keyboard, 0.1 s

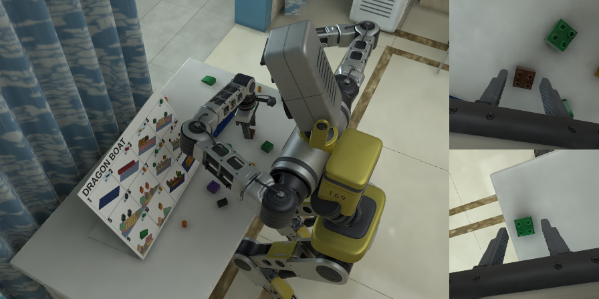R 226 1224 1222, 22 96 -14, -54 0 -84, 53. L 82 1241 1051, 13 99 -4, -33 0 -94, 53. Base. Camera 1274, 0 79 61, 100 0 0

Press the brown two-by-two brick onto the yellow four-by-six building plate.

L> a1 f5
